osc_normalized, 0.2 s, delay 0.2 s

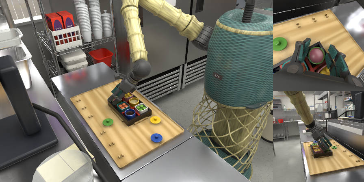R 710 -243 67, 44 -46 -77, -72 -69 0, 58. Base. Camera 1124 587 739, -45 -68 -57, -82 57 -4

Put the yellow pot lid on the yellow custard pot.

[-0.003, 0.015, 0.100, 0.001, 0.000, 0.014, -0.04, 0.000, 0.000, 0.000]
